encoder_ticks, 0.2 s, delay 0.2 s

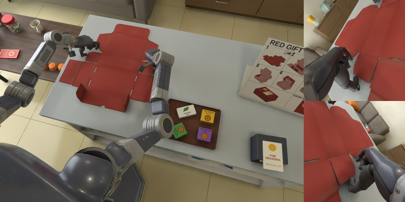R joints 22 56 -48 41 65 -53 -43, 687 -176 6, 6 4 -100, 76 65 7, 33, tips 11 13 108, 16 78 108, 6 43 74, -10 40 66, -22 39 60. L joints 17 53 -32 41 52 -58 -46, 686 175 5, 5 -3 -100, -76 65 -6, 33, tips 11 -13 109, 16 -79 108, 7 -43 74, -10 -40 66, -21 -39 60. Torso joints 588. Base. Camera 100 -379 952, 37 14 -92, 26 -96 -4
2302,2686,1499,2511,2783,1443,1555,33,11,13,108,16,78,108,6,43,74,-10,40,66,-22,39,60,2247,2649,1686,2511,2644,1391,1521,33,11,-13,109,16,-79,108,7,-43,74,-10,-40,66,-21,-39,60,588,0,0,2048

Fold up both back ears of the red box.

2299,2702,1493,2566,2758,1412,1628,29,19,17,107,16,78,108,6,44,73,-10,41,65,-21,39,60,2237,2663,1680,2562,2624,1356,1588,30,19,-16,107,16,-78,108,7,-43,74,-10,-40,66,-21,-39,60,588,0,0,2048
